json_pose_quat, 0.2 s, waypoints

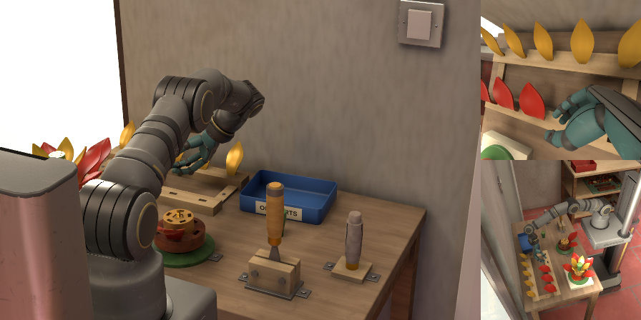R 549 211 883, -61 72 -33, 51 3 -86, 20, tips 13 23 104, 18 55 105, 3 56 105. Base. Camera -697 -588 1592, 80 41 -43, 45 -89 -1
{"arm": {"position": [0.549, 0.211, 0.883], "rotation": [0.571, -0.692, -0.433, 0.082], "gripper": 0.020, "thumb": [0.013, 0.023, 0.104], "index": [0.018, 0.055, 0.105], "middle": [0.003, 0.056, 0.105]}, "base": [0.000, 0.000, 0.000]}

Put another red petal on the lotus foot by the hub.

{"arm": {"position": [0.552, 0.239, 0.860], "rotation": [0.573, -0.704, -0.415, 0.066], "thumb": [0.012, 0.024, 0.105]}}
